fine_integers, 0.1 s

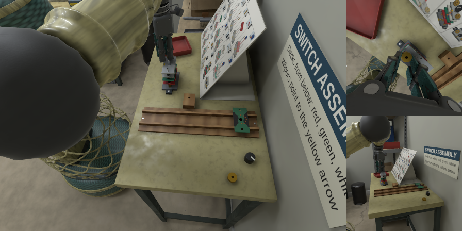R 535 33 110, -1 0 -100, 38 -93 0, 24. Camera 643 -550 521, -11 59 -80, 99 7 -8
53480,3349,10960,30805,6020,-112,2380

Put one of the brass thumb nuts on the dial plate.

53502,3412,11045,30886,5619,-114,1399
